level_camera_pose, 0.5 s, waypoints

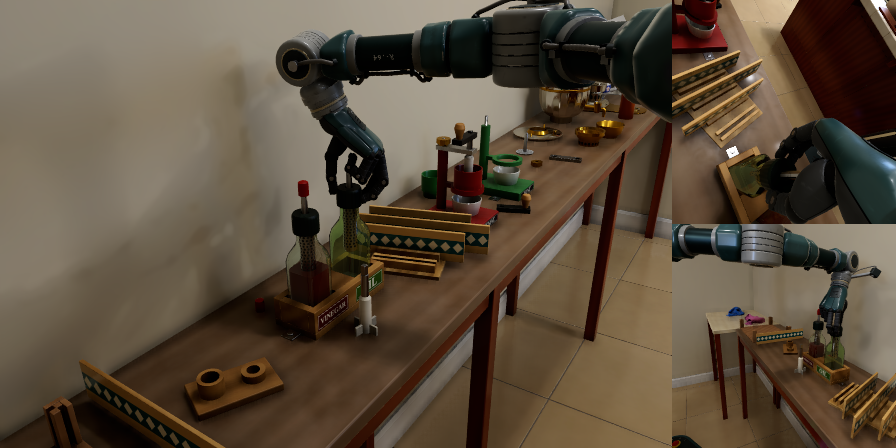R 9 341 895, -23 97 1, 97 23 -9, 35, tips 15 22 124, 24 71 125, 5 72 125, -10 42 56, -22 41 51. Base. Camera 533, -2 41 91, 100 4 0
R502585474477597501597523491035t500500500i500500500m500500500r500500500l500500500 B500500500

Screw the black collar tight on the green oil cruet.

R502585473492598521531522408020t503527492i498486496m500486495l501500500
